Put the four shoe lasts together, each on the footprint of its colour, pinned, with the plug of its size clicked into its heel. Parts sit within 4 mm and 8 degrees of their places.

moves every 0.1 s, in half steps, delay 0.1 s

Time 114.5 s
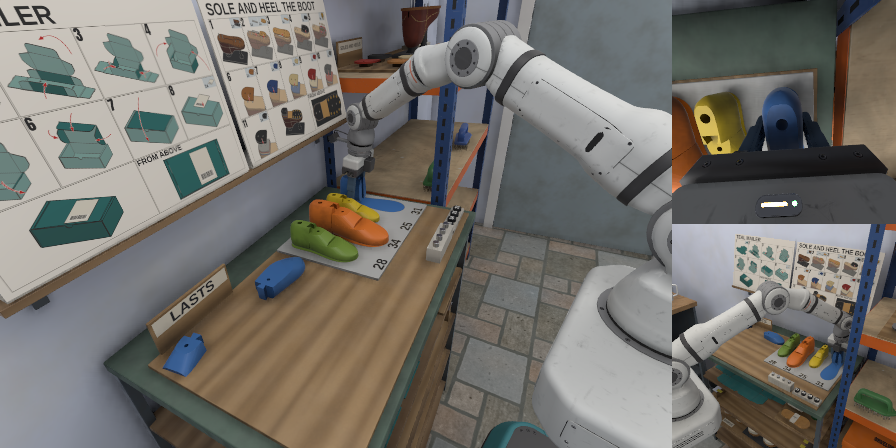C531 R505617488488599506548501588049e559518415

hold
hold
R500502500500500500510
hold
hold
hold
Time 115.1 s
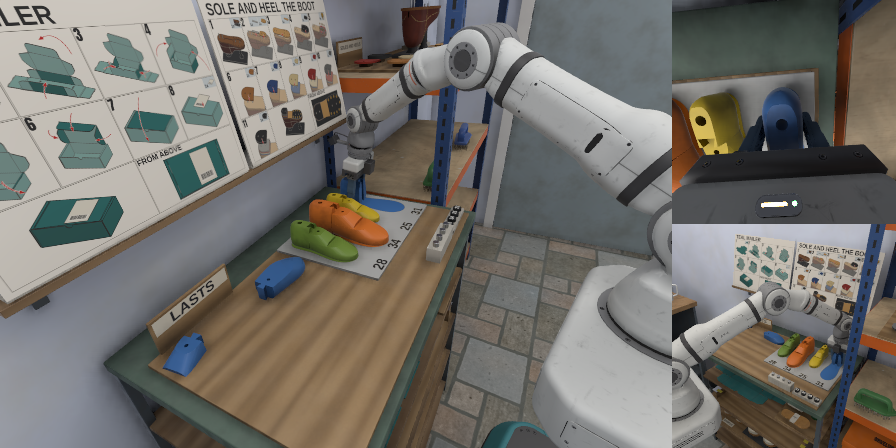C531 R505618488488599506548501588053e559519415

hold
hold
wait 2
R502482499
R502462499
R502440499
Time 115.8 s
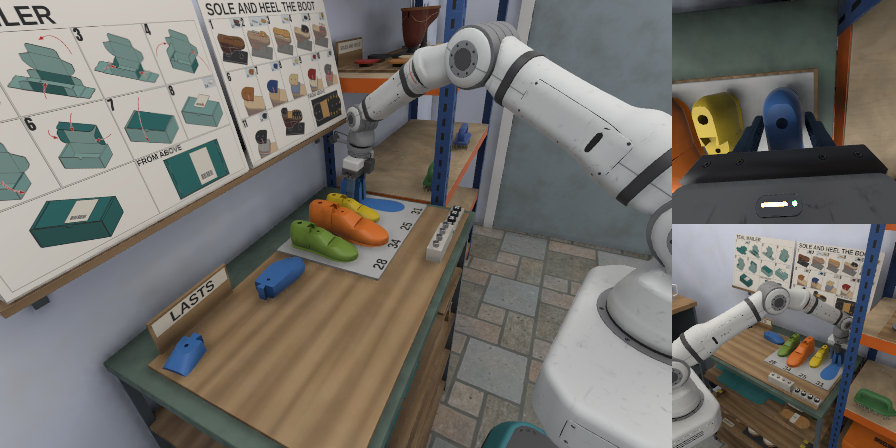C531 R505616488488599506548501588059e559518415

R499428496500500500520
R501434477500492500500
R503452452499482498500
R504470417501470497500
R505480390499460496500
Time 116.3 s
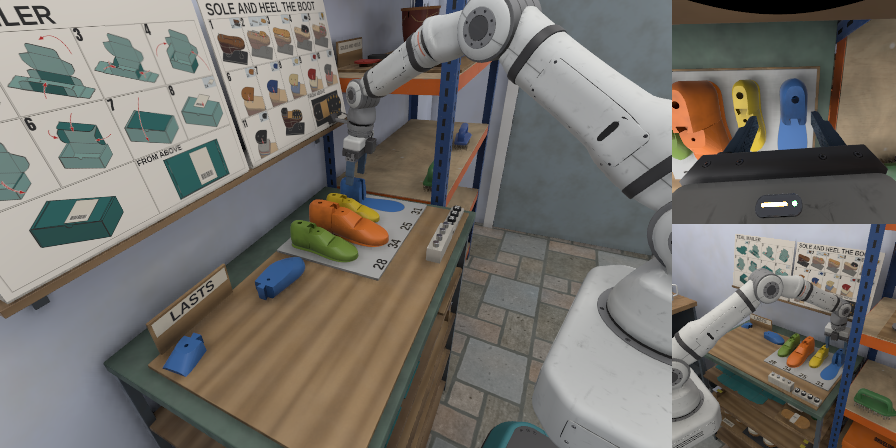C531 R506600480488599505540500592079e562507409

R508488376501454494500
R507494375501452494500
R498500373501450494500
R488500375501450494500
R474502380501448494500
